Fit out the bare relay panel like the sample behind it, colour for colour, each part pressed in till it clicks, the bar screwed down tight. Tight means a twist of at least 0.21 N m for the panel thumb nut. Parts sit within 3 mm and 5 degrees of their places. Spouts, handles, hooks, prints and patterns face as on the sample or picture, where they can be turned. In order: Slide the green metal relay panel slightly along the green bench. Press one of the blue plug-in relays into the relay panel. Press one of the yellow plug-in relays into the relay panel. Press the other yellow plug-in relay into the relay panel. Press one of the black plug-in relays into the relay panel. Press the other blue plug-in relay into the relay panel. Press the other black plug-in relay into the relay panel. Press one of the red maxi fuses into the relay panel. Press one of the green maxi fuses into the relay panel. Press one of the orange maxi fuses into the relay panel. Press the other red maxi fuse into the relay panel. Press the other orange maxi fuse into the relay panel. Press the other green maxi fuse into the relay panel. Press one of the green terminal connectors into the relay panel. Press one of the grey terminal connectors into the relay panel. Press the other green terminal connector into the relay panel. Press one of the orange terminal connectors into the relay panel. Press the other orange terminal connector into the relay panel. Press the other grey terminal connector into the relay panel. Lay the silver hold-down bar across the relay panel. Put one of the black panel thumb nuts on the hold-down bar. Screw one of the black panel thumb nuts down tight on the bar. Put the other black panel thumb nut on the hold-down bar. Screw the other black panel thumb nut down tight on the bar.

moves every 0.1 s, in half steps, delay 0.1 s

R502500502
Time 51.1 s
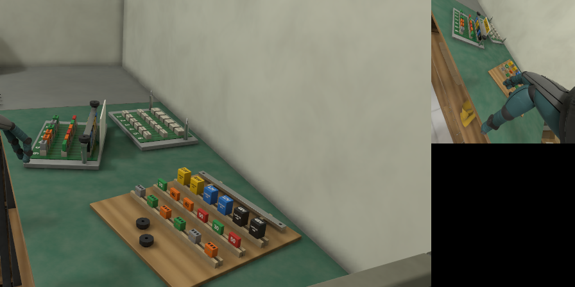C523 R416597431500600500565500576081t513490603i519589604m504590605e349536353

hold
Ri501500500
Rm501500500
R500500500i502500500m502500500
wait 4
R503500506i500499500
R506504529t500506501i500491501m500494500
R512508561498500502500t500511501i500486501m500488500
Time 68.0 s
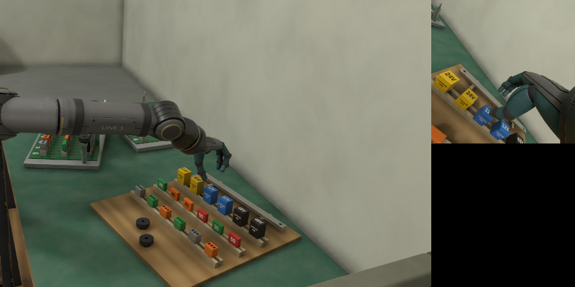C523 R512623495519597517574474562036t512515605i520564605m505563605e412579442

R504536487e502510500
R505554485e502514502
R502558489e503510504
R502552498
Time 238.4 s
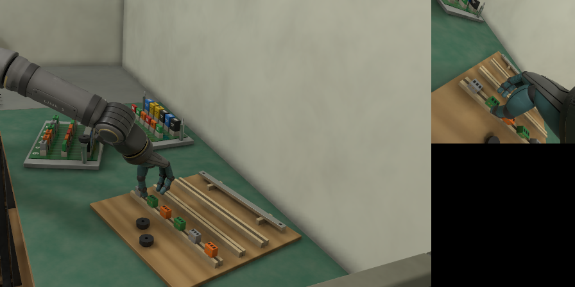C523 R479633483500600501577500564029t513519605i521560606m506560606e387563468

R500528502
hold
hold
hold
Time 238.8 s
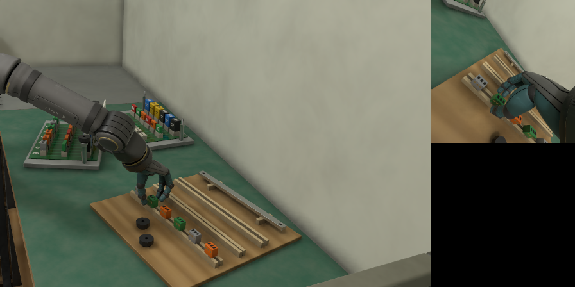C523 R479637483500600500577500564029t513519605i521560606m506560606e387564468

R500500500t500504500i499496500m500496500
Rt500506500i499494500m500494500
Rt500506500i500494500m500494500
Rt500505500i500493500m500494500
Rt500505500i500494500m500494500
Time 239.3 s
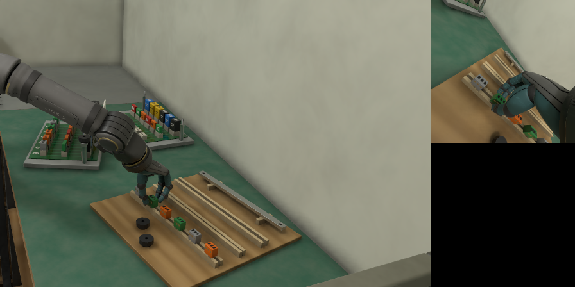C523 R479637483500600500577500564018t513524605i520554606m506554606e387564468

Rt500505500i500493500m500494500
Rt500501499i500498499m500498499
Rt500505498i499496498m499498498
R500500500t501510497i499495498m499496498
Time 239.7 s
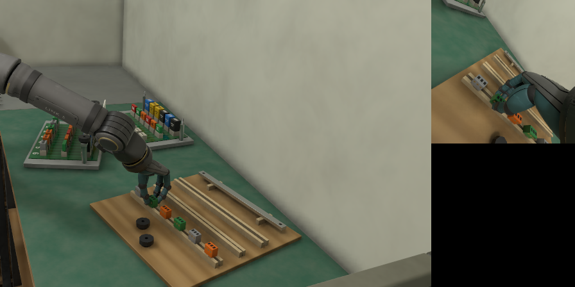C523 R479637483500600500577500564013t513525605i520550606m506551606e387564468

Rt501513496i499494498m499495498
hold
Rm500495498
Rt501511497
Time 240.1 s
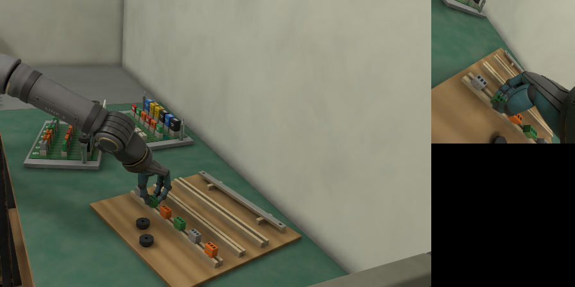C523 R479637483500600500577500564011t513527604i520550606m505550605e387564468

hold
hold
R499470504
R496440513
R486424543
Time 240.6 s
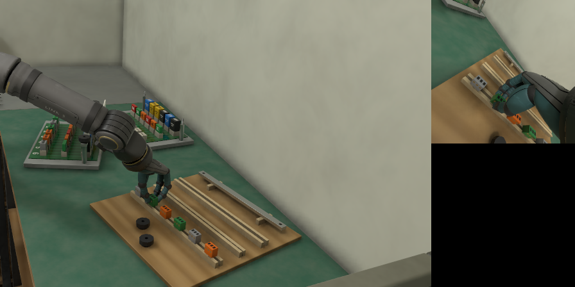C523 R479633484500600500577500564011t513527604i520550606m505550605e387562469

R476430578500502500500
R466450608
R461468624500504500500
R458482630
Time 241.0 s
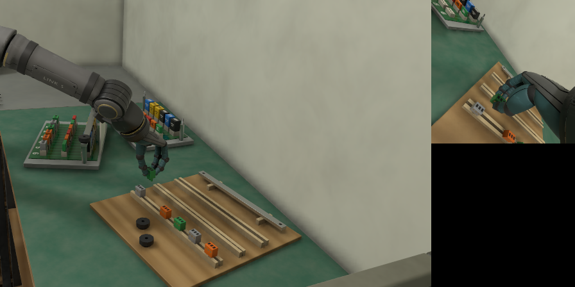C523 R474624499500600500578500563011t513527604i520550606m505550605e382551475

R458488632
R458490630500502500500
R458490630502504500500
R458490630
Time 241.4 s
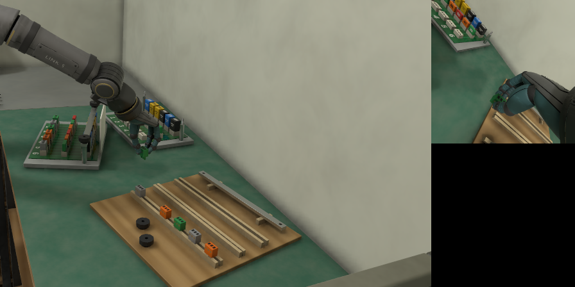C523 R467622521500600500579500561011t513527604i520550606m505550605e379543485

R458490630500504500500
R458492630500504502500
R458490630
R460490630500504500500
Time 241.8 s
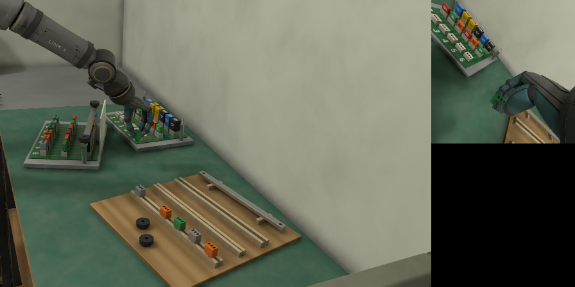C523 R459620544500600500580500559011t513527604i520550606m505550605e376539497

R460490630500504500500
R458492630500504500500
R458492630500504500500
R458494630500504498500
